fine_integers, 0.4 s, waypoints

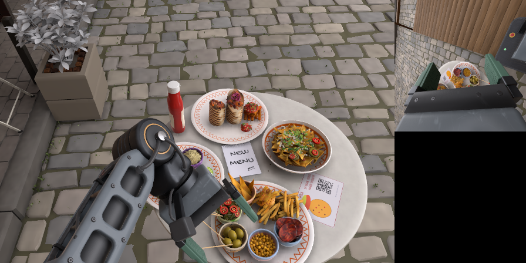R 259 -202 410, -43 -61 -66, -46 78 -42, 94. Camera 37 -166 910, 66 0 -75, -4 -100 -3
25871,-20193,40958,4404,-23902,7634,9400

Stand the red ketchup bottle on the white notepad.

27088,-20000,40628,4896,-23708,7988,9400
